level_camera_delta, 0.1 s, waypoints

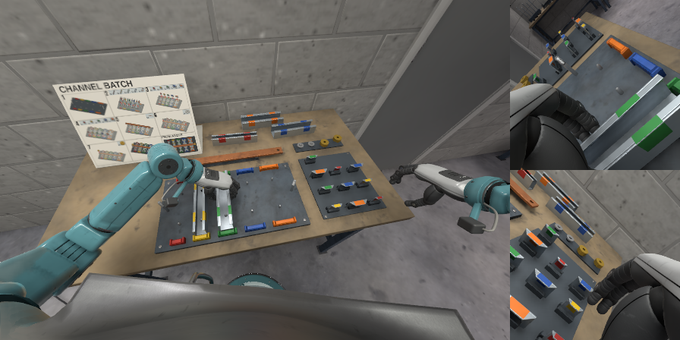R 406 412 227, -2 99 14, -19 -14 97, 50, tips 15 14 124, 21 79 125, 4 79 125. L -103 502 258, 0 100 1, -98 0 -20, 38, tips 15 -19 124, 21 -72 125, 4 -73 126. Base. Head 5 54. Camera 548, 0 81 59, 100 0 0

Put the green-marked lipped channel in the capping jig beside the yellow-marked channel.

R499499500501500501499t500500500i500500500m500500500 L500503499500500500485t501476494i500516496m500510497 B500500500
